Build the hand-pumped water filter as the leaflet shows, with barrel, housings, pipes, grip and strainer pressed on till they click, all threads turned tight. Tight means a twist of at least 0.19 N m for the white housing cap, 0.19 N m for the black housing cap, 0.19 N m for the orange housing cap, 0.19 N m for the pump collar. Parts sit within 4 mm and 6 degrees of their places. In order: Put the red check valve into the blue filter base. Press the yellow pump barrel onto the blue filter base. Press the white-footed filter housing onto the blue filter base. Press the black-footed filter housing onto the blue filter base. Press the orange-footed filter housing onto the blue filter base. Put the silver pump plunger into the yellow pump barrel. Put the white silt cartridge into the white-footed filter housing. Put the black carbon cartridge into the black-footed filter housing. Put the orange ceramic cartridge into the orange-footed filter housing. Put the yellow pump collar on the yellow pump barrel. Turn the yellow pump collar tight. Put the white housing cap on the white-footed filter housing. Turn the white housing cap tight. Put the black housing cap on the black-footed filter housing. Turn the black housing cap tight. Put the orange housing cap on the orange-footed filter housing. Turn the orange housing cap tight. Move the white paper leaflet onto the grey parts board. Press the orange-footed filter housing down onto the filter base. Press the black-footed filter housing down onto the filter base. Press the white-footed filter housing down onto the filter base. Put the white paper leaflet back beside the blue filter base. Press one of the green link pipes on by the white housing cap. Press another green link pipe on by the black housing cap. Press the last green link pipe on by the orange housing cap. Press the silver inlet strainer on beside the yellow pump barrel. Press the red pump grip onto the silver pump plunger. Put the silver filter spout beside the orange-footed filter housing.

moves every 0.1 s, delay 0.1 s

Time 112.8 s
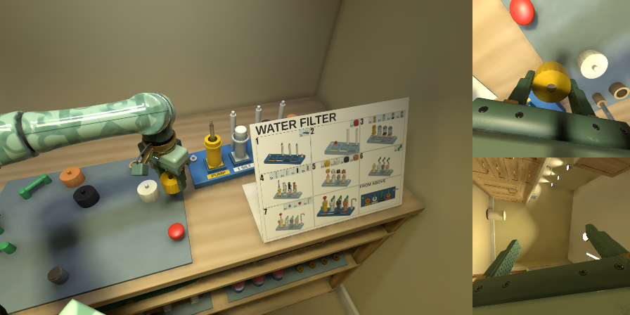C545 R529672153423472442544412484110e578617199 L461622343500600500412500548055e397560309

L509478511500485500500
L515467517500477500500
L518460521500471500500
L520455524500468499500
L521452525500466499500
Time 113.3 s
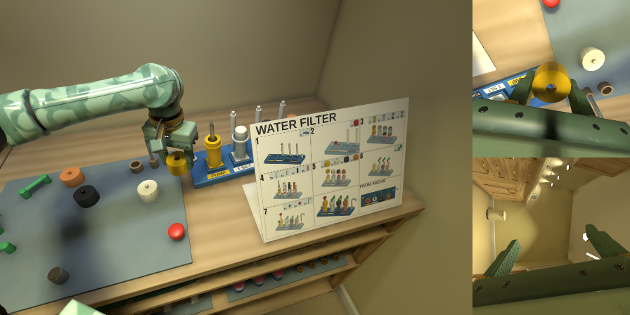C545 R529672153423472442544412484110e578617199 L468606352500600500401500511055e406551316

L522453526500465500500
L522457527501464500500
L522472527501463500500
L521488526501463499500
L518502522501469499500
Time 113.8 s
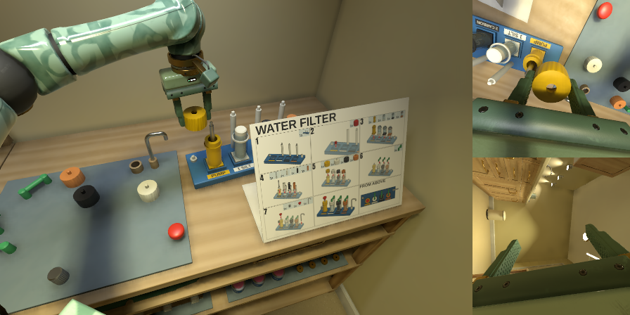C545 R529672153423472442544412484110e578617199 L479586365500600499413499451055e420539323

L513511516501478500500
L507516509501488500500
L503517503
L500512500500499500500
hold
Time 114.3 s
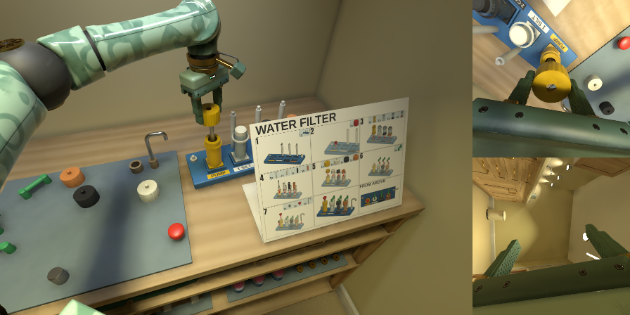C545 R529672153423472442544412484110e578617199 L485591373500600500436500423055e429539326

hold
hold
L501508500500500499500
L502516501
L502517501
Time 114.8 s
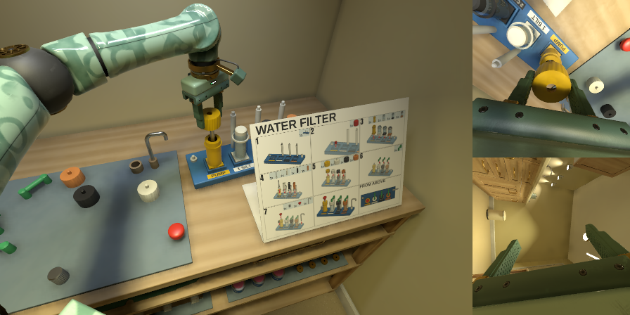C545 R529672153423472442544412484110e578617199 L485595373501600500436500423055e430541326

L501512500
L500509499
L500507499
L500504500
L500501500
